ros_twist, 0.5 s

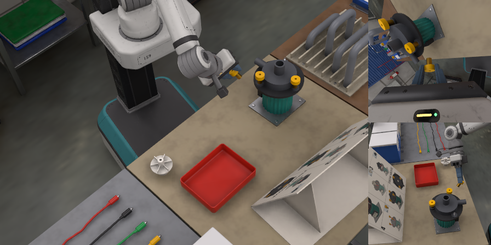R 577 55 170, -17 66 -73, -23 -75 -62, 26. Camera 1514 -575 1368, -56 27 -78, 53 84 -9

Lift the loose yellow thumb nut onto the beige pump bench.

twist: {linear: {x: -0.010, y: -0.033, z: -0.153}, angular: {x: -0.41, y: 1.24, z: -1.04}}
gripper: {position: 0.016}
